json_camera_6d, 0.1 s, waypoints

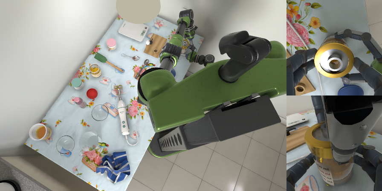R 320 -377 1404, -43 -70 57, 90 -41 16, 64, tips 0 -40 145, 12 41 146, -12 40 146. L 320 -401 1358, -3 30 95, 60 76 -23, 63, tips 0 41 145, 12 -38 146, -12 -39 146. Base. Camera 1264, 3 -30 -95
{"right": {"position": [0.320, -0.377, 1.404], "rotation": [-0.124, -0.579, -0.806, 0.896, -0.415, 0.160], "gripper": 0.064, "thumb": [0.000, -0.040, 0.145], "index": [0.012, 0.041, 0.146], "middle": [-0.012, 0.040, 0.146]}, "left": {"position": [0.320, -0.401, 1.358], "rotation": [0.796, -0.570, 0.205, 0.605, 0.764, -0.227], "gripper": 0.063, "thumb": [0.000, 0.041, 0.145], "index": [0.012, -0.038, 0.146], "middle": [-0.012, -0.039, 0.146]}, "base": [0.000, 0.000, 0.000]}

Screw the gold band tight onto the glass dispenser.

{"right": {"position": [0.321, -0.378, 1.404], "rotation": [-0.122, -0.581, -0.805, 0.894, -0.417, 0.166], "gripper": 0.049, "thumb": [0.000, -0.001, 0.132], "index": [0.012, 0.010, 0.139], "middle": [-0.012, 0.009, 0.138]}, "left": {"position": [0.317, -0.402, 1.358], "rotation": [0.797, -0.567, 0.208, 0.603, 0.765, -0.226], "gripper": 0.050, "thumb": [0.000, 0.040, 0.145], "index": [0.012, -0.037, 0.146], "middle": [-0.012, -0.038, 0.146]}, "base": [0.000, 0.000, -0.001]}
